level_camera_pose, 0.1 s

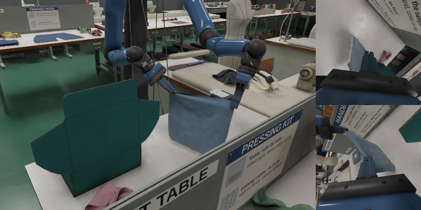R 69 420 956, 73 57 -38, -68 61 -40, 2. L 310 423 832, -28 91 -30, -43 -40 -81, 2. Base. Camera 724, 1 46 89, 100 -3 0
R517605489573557462432561460002 L578606458472591470457460419002 B500500500

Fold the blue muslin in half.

R518611491573557462432560458000 L579611460473592471456462418000
